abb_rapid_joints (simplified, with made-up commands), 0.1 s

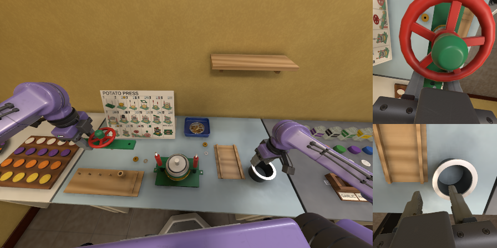R joints 128 105 51 138 -59 -116 71, 331 -360 143, 1 1 -100, 6 -100 -1, 50. L joints 118 76 77 117 -35 -124 -15, 427 328 265, 0 0 -100, -99 15 0, 35. Torso joints 756. Base. Head -6 49. Camera 128 -8 670, 66 -7 -75, -11 -99 0
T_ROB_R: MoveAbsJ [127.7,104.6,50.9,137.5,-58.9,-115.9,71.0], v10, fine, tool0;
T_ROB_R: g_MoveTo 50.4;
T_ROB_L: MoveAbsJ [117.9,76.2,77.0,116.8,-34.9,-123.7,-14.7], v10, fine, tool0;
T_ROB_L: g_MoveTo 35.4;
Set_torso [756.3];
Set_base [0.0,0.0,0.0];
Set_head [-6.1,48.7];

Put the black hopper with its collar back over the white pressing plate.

T_ROB_R: MoveAbsJ [126.5,112.4,49.5,134.0,-65.1,-116.3,61.3], v400, fine, tool0;
T_ROB_L: MoveAbsJ [118.0,76.3,77.1,116.7,-34.4,-123.6,-14.9], v10, fine, tool0;
T_ROB_L: g_MoveTo 0.3;
Set_head [-6.0,48.7];
